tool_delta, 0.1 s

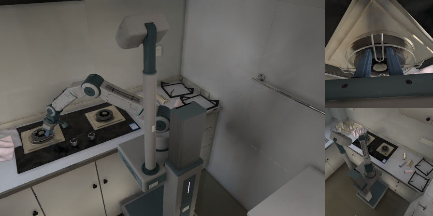R -697 950 1095, -41 91 9, -21 0 -98, 26. Base. Camera 996, 1 56 83, 100 -2 0

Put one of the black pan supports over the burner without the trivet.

R498499489500500501500 B500500500
